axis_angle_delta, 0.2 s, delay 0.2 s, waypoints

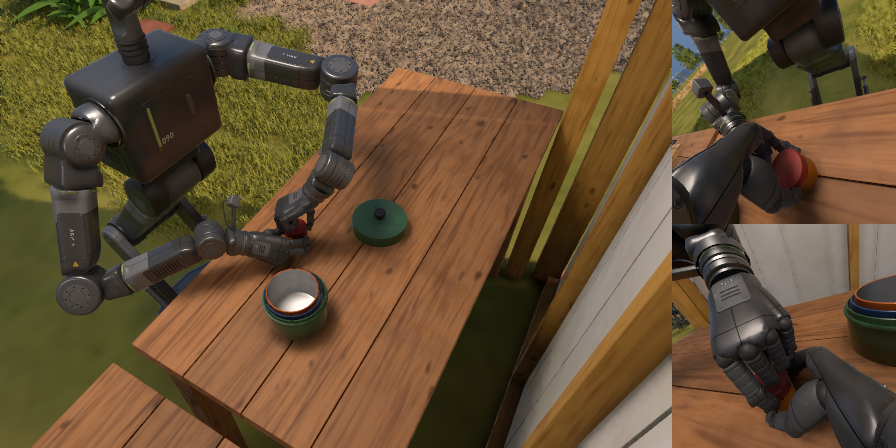R 386 13 875, 0 83 -56, 100 0 0, 49, tips 16 13 124, 24 78 126, 6 76 125, -10 43 56, -22 42 51. L 384 23 905, 0 0 -100, 82 58 0, 34, tips 15 -13 124, 15 -78 125, 6 -45 63, -10 -43 56, -22 -42 50. Base. Camera 932 -595 1792, -38 56 -73, 84 54 -3

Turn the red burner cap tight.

right position: 0.0 0.0 -0.1; rotation: 0.22 -0.79 0.57 0.1; gripper: 3.5; thumb: 0.1 4.4 -1.4; index: -0.2 -2.3 -0.5; middle: 0.0 -2.0 -0.6; ring: 0.0 0.0 0.0; little: 0.1 -0.1 0.0
left position: 0.0 0.0 0.0; rotation: -0.43 0.70 -0.58 0.1; gripper: 3.7; thumb: 0.0 0.3 0.0; index: 0.0 -0.2 0.0; middle: 0.0 0.0 0.0; ring: 0.1 0.1 0.0; little: 0.0 0.0 0.0
base: 0.1 -0.1 0.0
